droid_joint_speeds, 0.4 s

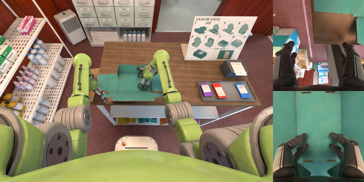R joints -8 -4 59 43 62 -116 49, 530 -31 26, 0 40 -92, 100 0 0, 60, tips 18 -38 147, 18 38 147, -18 39 147, -18 -38 147. L joints 11 -22 97 14 54 -147 138, 381 278 42, -41 0 -91, 0 -100 0, 126, tips 19 73 147, 18 -74 147, -18 -74 147, -18 74 146. Torso joints 714. Base. Head 0 63. Camera 90 1 721, 46 0 -89, 0 -100 0

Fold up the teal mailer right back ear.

[0.00, 0.00, 0.00, 0.00, 0.00, 0.00, 0.00, 0.53, 0.000, 0.000, 0.000, 0.000, 0.000, 0.000, 0.000, -0.003, 0.000, 0.000, 0.000, 0.000, -0.11, 0.23, -0.25, 0.13, -0.08, 0.22, -0.06, 0.00, 0.000, 0.000, 0.000, 0.000, 0.000, 0.000, 0.000, 0.000, 0.000, 0.000, 0.000, 0.000, 0.000, 0.000, 0.000, 0.000, 0.00, 0.00]
